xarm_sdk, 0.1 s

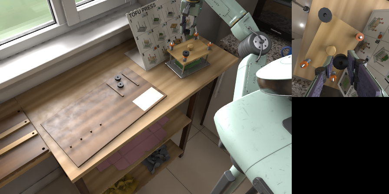R 772 -104 209, -1 1 -100, 78 63 0, 29. Base. Camera -40 484 864, 59 -27 -76, -41 -91 1
arm.set_servo_cartesian([772.2, -104.1, 208.7, 179.9, -0.7, 129.2])
arm.set_gripper_position(207)
base.move(0.0, 0.0, 0.0)

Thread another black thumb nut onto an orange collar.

arm.set_servo_cartesian([792.9, -151.1, 213.4, 180.0, -0.1, 140.0])
arm.set_gripper_position(154)
base.move(0.0, 0.2, 0.0)
